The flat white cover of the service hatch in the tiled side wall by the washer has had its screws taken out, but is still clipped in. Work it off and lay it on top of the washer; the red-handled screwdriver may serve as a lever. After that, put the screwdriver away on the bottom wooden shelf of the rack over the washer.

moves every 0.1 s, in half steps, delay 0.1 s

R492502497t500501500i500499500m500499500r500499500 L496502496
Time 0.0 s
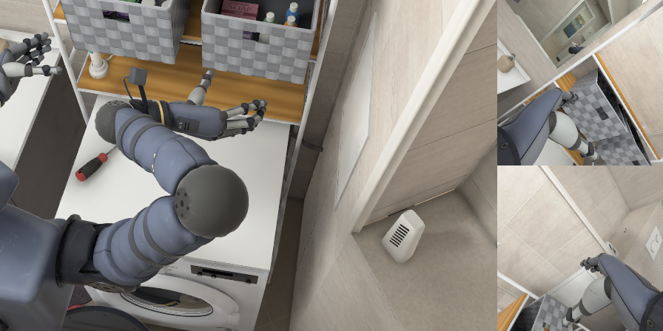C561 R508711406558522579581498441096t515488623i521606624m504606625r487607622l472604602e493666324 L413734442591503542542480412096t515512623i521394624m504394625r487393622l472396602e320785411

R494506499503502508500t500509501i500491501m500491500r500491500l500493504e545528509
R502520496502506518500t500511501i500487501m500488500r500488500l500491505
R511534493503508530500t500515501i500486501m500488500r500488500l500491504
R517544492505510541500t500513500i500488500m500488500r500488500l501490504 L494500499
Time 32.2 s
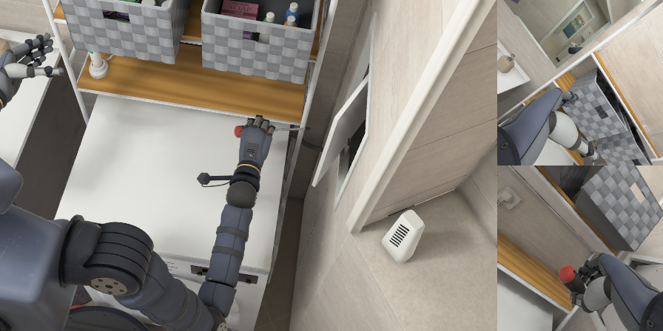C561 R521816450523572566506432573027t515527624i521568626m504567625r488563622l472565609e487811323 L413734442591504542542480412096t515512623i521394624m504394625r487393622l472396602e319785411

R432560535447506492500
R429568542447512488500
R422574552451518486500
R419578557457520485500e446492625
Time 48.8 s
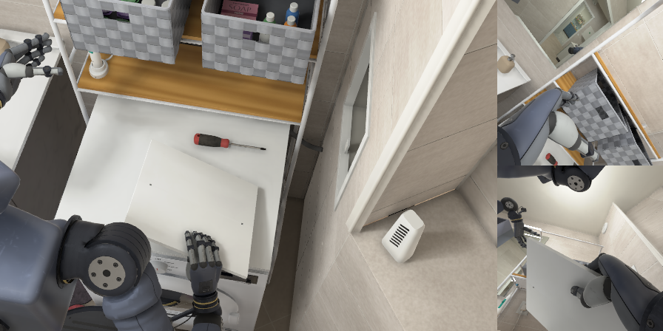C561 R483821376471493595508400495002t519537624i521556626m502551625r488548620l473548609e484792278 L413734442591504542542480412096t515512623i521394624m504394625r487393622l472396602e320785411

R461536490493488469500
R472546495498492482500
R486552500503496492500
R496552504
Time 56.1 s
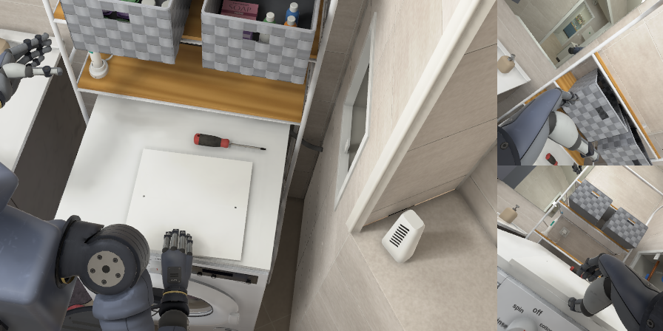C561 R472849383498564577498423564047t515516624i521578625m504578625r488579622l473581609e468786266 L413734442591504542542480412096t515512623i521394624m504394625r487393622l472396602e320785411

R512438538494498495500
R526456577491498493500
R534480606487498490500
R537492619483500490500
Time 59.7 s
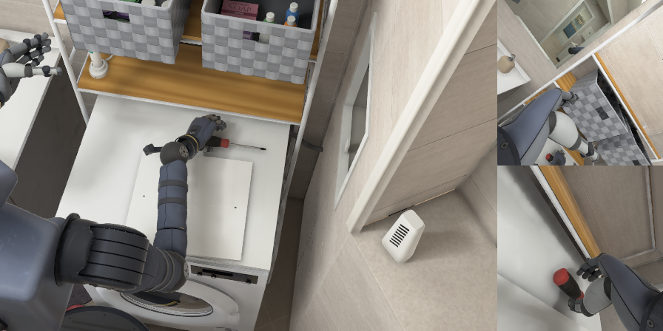C561 R495854468545586522513469594047t515516624i521578625m504578625r488579622l473581609e470815351 L413734442591503542542480412096t515512623i521394624m504394625r487393622l472396602e321785411

Re515490524
Rt501499500
hold
Rt501504500i500496500m500496500r500495500l500496500
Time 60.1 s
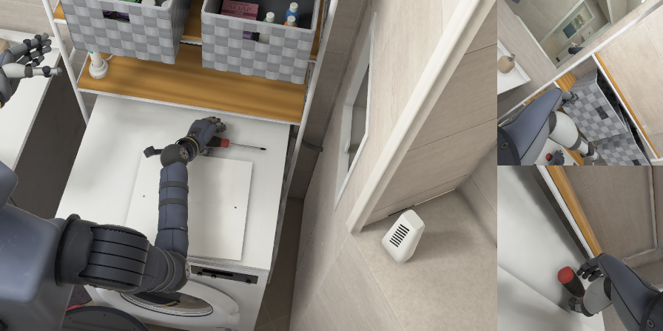C561 R495855468545586522513469594047t514516624i521578625m504578625r488579622l473581609e470815352 L413734442591503542542480412096t515512623i521394624m504394625r487393622l472396602e321785411

Ri500495500l500495500
Ri500495500m500496500r500495500l500495500
Rt501504500i500495500m500496500r500494500l500495500
Ri500495500m500496500r500494500l500495500
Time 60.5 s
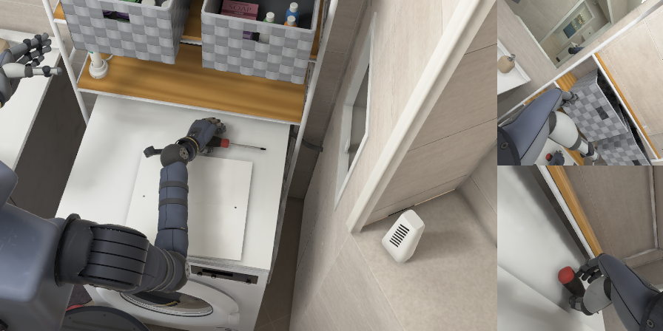C561 R495855468545586522513469594037t515521624i521572626m504573625r488573622l472574609e470815352 L413734442590504542542480412096t515512623i521394624m504394625r487393622l472396602e321785411

Rt500504500i500495500m500496500r500494500l500495500
Rt500504500i500494500m500496500r500494500l500495500
Rt500499500i500499500m500496500r499494500l500495500
Rm500496500r500494500l500495500
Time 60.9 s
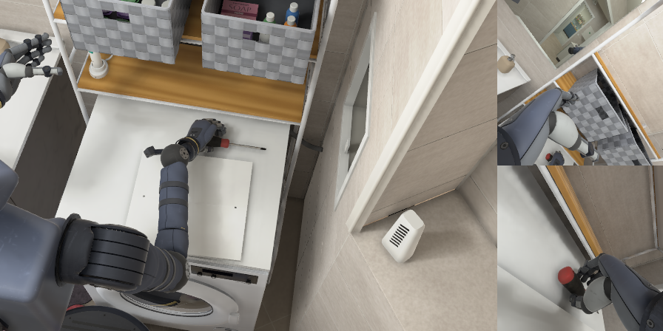C561 R495855468545586522513469594031t515522624i521568626m504568625r488565622l472568609e470815352 L413734442591503542542480412096t515512623i521394624m504394625r487393622l472396602e321785411

Rm500496500r500494500l500495500
Rm500496500r500494500l500495500
Rt501505499i500497499m499500500r500501499l500499500
Rt501511498i500494498m500499499
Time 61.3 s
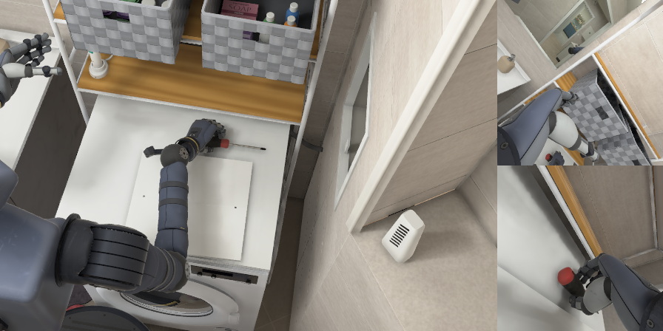C561 R495855468545586522513469594030t515521624i521568625m504565625r488559622l472562609e470815352 L413734442591503542542480412096t515512623i521394624m504394625r487393622l472396602e321785411

Rt501513498i500493499r500503500
Rt501514498i500493499m500497499
Rt501515497i499491498m500496499
Rt501515496i499489497
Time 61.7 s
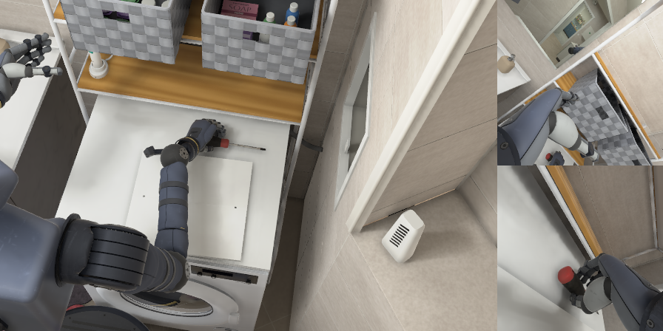C561 R495855468545586522513469594027t515525624i521568626m504566625r488562622l472564609e470815352 L413734442591503542542480412096t515512623i521394624m504394625r487393622l472396602e321785411

R496502498t501517496i499487497m500493498r500498500l500498500
hold
Rt502518495
Ri500487496
Rt502519495
Ri500486496m501494498
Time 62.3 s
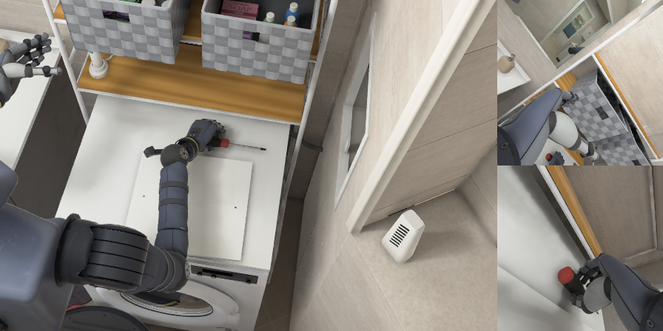C561 R495855468545586522513469594026t514525624i521567626m504565625r488560622l472562609e470815352 L413734442591503542542480412096t515512623i521394624m504394625r487393622l472396602e321785411

Rt502520495i499486496
Rt502521494
Rt502524493i499484495m500493498
R496498498
R496474498
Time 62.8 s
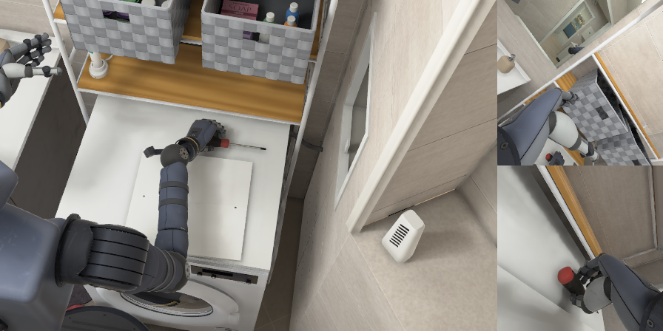C561 R495855468545586522513469594026t514525624i521567626m504565625r488560622l472562609e470815351 L413734442591503542542480412096t515512623i521394624m504394625r487393622l472396602e321785411

R496444498
R496418498500496498500
R496402496500492498500
R498394502500490500500
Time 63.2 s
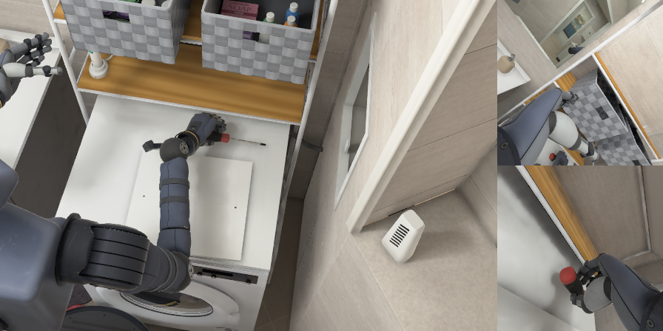C561 R495842468545586523511469594025t514525624i521567626m504564625r488560622l472562609e475813351 L413734442591503542542480412096t515512623i521394624m504394625r487393622l472396602e321785411

R500400514500488500500
R511432547498482500500
R521468583498478498500
R527490600500478500500
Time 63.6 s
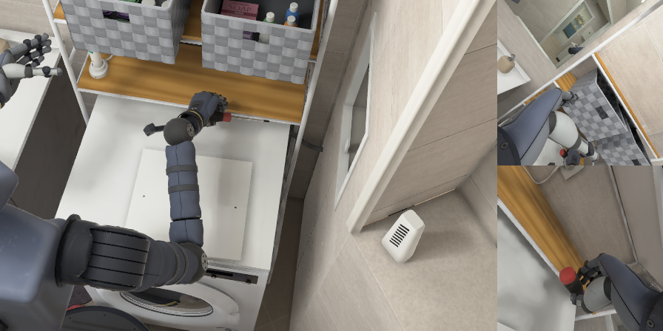C561 R497824476542586527500470595025t514525624i521567626m504564625r488560622l472562609e483807362 L413733441591503542542480412096t515512623i521394624m504394625r487393622l472396602e321785411

R525504601500480500500
R522512589500482500500
R514518570502482500500
R506530539
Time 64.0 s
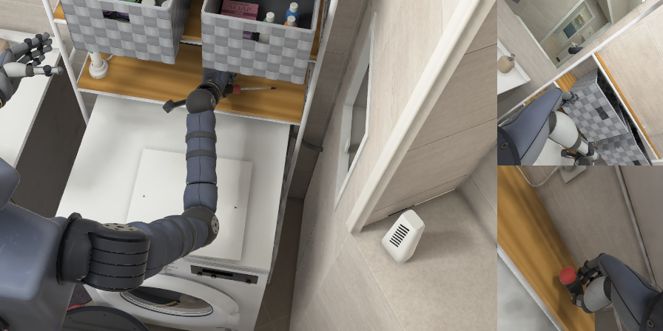C561 R503825498538587532486471595025t514525624i521567626m504564625r488560622l472562609e486795378 L413734443590504542542480412096t515512623i521394624m504394625r487393622l472396602e320785411

R497542512
R488540497
R489528493t504523493
hold
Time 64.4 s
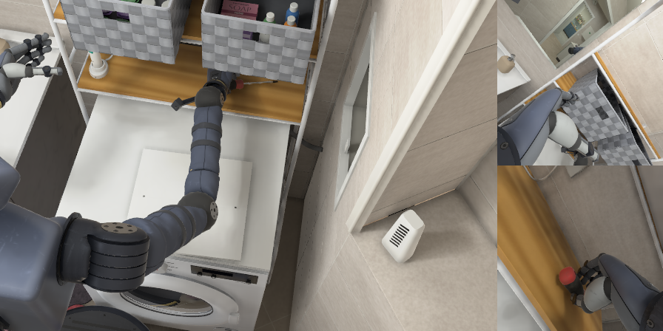C561 R504832502537586535484469594025t514525624i521567626m504564625r488560622l472562609e484795380 L413734442591503542542480412096t515512623i521394624m504394625r487393622l472396602e320785411

R491506495
hold
R491502495
hold
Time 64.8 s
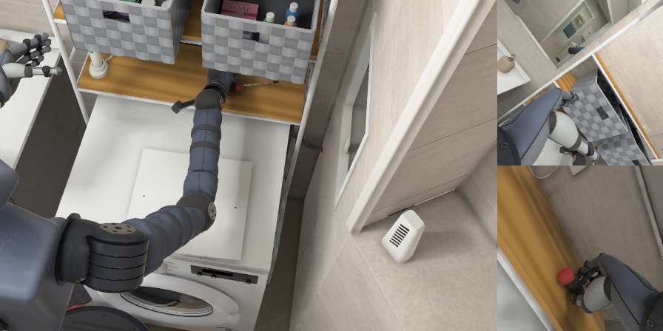C561 R504834502537586535484469594025t514525624i522567626m504564625r488560622l472562609e483795380 L413734442591503542542480412096t515512623i521394624m504394625r487393622l472396602e321785411

hold
R489500493498498500500t502512497i499492498m500497499
Rt499500500i500499500m500499500
R491500495t500498500i500501500m500502500r500502500l500502500
Rt500498500i500503500m500503500r500503500l500503500
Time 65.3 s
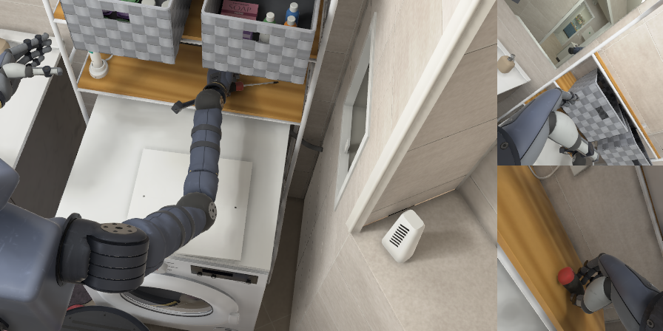C561 R504834502537586534484470594028t514523625i522568626m503564625r488560622l472562609e484795380 L413734442591503542542480412096t515512623i521394624m504394625r487393622l472396602e321785411

R491500495500498500500t500497500i500504500m500505500r500505500l500505500
Rt501494500i500507500m500509500r500511500l500511500
Rt501491500i500510500m500513500r500517500l500514500
Rt501494500i500507499r500512500l501513500
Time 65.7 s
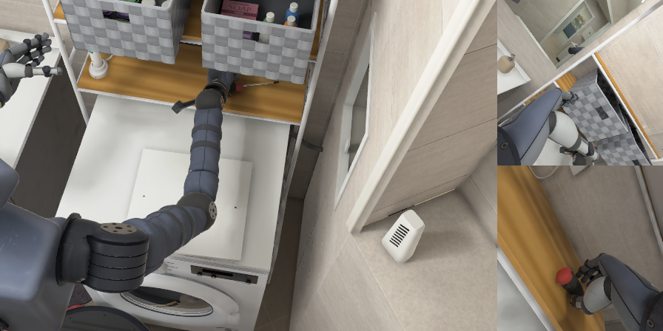C561 R504834502537586535484469594039t514519625i522574626m503571625r488569622l472571609e484795380 L413734442591503542542480412096t515512623i521394624m504394625r487393622l472396602e320785411

Rr500508500l501508500
hold
R489500495
Ri499500500
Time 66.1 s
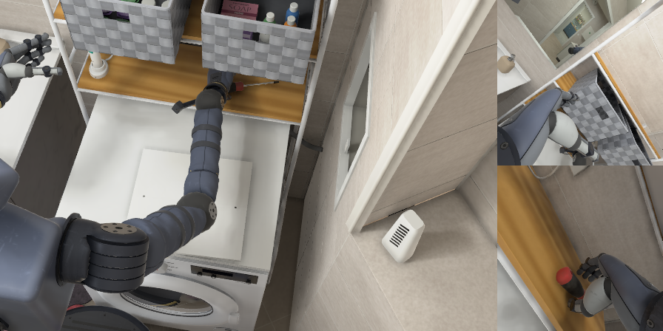C561 R504834502537586535484469594051t515514625i521579625m503580625r488580622l473581609e484795380 L413734442591503542542480412096t515512623i521394624m504394625r487393622l472396602e320785411

hold
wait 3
R489488493
R491464491
R490448479
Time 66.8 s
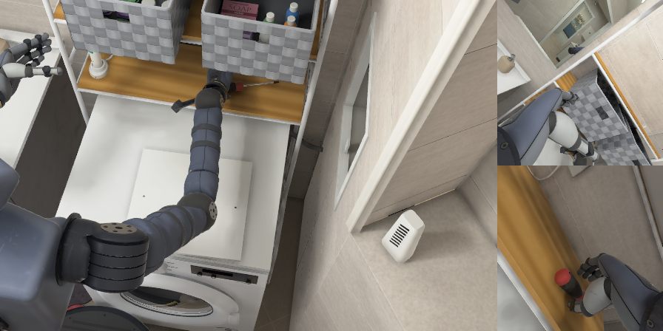C561 R504830502537586535484469594051t515514625i521579625m503580625r488580622l473581609e485795379 L413734442591504542542480412096t515512623i521394624m504394625r487393622l472396602e320785411

R488444462
R485452438500500500500
R482462409
R480470391
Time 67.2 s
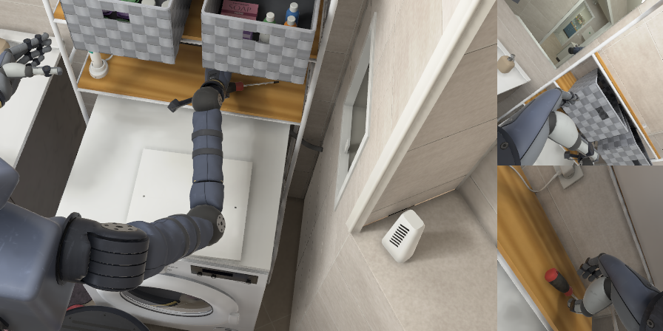C561 R502819489537586535484469594051t515514625i521579625m503580625r488580622l473581609e491799368 L413734442591503542542480412096t515512623i521394624m504394625r487393622l472396602e320785411

R478474387
R478474389e544502426
R478474391
R479476401
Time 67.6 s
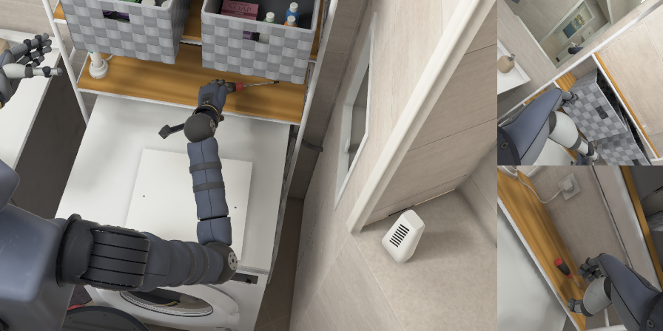C561 R499813465537586535484468593051t515514625i521579625m503580625r488580622l473581609e498803349 L413733442591503542542480412096t515512623i521394624m504394625r487393622l472396602e320785411

R480482413
R483486432
R487490450
R489494469
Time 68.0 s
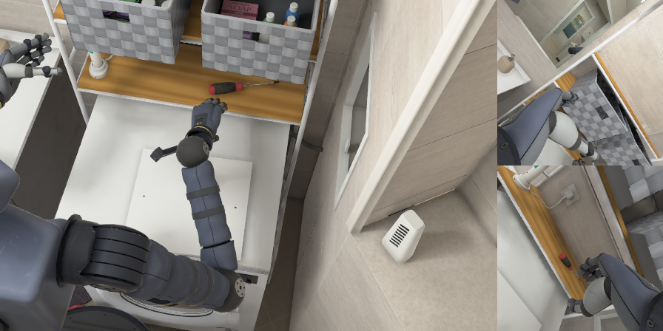C561 R496809449537586535484469594051t515514625i521579625m503580625r488580622l473581609e501803336 L413734442591503542542480412096t515512623i521394624m504394625r487393622l472396602e320785411

hold
hold
hold
hold
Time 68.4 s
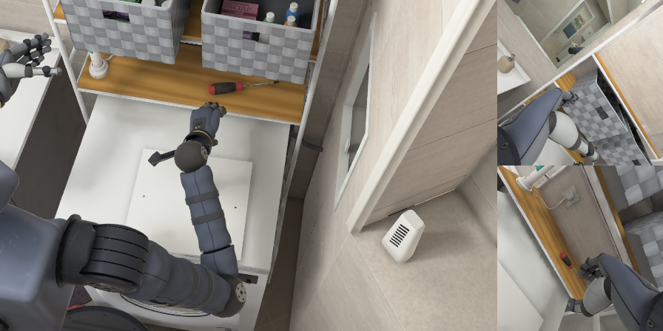C561 R496808448537586535484469594051t515514625i521579625m503580625r488580622l473581609e501803335 L413734442590504542542480412096t515512623i521394624m504394625r487393622l472396602e320785411

hold
hold
R494502495
hold
hold
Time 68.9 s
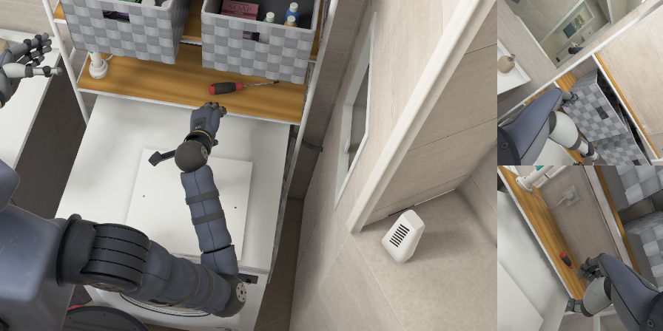C561 R496808448537586535484469594051t515514625i521579625m503580625r488580622l473581609e501803335 L413734442591503542542480412096t515512623i521394624m504394625r487393622l472396602e320785411

hold
hold
hold
hold
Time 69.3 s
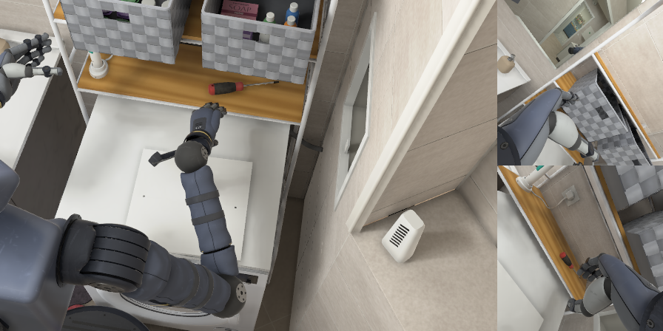C561 R496808448537586535484469594051t515514625i521579625m503580625r488580622l473581609e501803335 L413734442591503542542480412096t515512623i521394624m504394625r487393622l472396602e320785411

hold
hold
hold
hold
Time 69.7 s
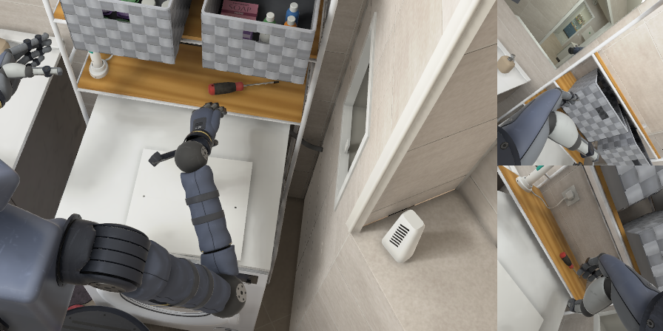C561 R496808448537586535484469594051t515514625i521579625m503580625r488580622l473581609e501803335 L413734442591504542542480412096t515512623i521394624m504394625r487393622l472396602e320785411

done
